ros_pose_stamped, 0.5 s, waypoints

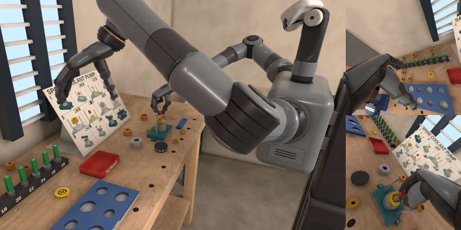R 595 -106 118, 0 1 -100, 79 62 0, 6, tips 17 36 123, 25 60 125, 6 57 124, -14 43 56. L 515 416 372, 0 0 -100, -79 -61 0, 96, tips 17 13 122, 29 -106 123, 6 -107 125, -18 -107 121. Base. Camera 73 859 588, 39 -83 -41, -89 -45 5
right_pose: {position: {x: 0.5951, y: -0.1064, z: 0.1176}, orientation: {x: -0.439, y: -0.899, z: -0.002, w: 0.003}}
right_gripper: {position: 0.0059}
right_thumb: {thumb_x: 0.0165, thumb_y: 0.0363, thumb_z: 0.1226}
right_index: {index_x: 0.0247, index_y: 0.0601, index_z: 0.1247}
right_middle: {middle_x: 0.0056, middle_y: 0.0573, middle_z: 0.1244}
right_ring: {ring_x: -0.0136, ring_y: 0.0433, ring_z: 0.0560}
left_pose: {position: {x: 0.5153, y: 0.4159, z: 0.3719}, orientation: {x: 0.898, y: -0.439, z: 0.000, w: 0.002}}
left_gripper: {position: 0.0960}
left_thumb: {thumb_x: 0.0169, thumb_y: 0.0126, thumb_z: 0.1220}
left_index: {index_x: 0.0291, index_y: -0.1060, index_z: 0.1235}
left_middle: {middle_x: 0.0056, middle_y: -0.1069, middle_z: 0.1246}
left_ring: {ring_x: -0.0180, ring_y: -0.1070, ring_z: 0.1210}
base: {forward: 0.0000, left: 0.0000, turn_left: 0.000}

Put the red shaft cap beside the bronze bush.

right_pose: {position: {x: 0.6300, y: -0.1832, z: 0.1591}, orientation: {x: -0.439, y: -0.899, z: -0.003, w: 0.002}}
right_gripper: {position: 0.0000}
right_thumb: {thumb_x: 0.0184, thumb_y: 0.0508, thumb_z: 0.1178}
right_index: {index_x: 0.0237, index_y: 0.0511, index_z: 0.1215}
right_middle: {middle_x: 0.0056, middle_y: 0.0494, middle_z: 0.1204}
right_ring: {ring_x: -0.0135, ring_y: 0.0429, ring_z: 0.0564}
left_pose: {position: {x: 0.5144, y: 0.4160, z: 0.3722}, orientation: {x: 0.898, y: -0.439, z: 0.001, w: 0.002}}
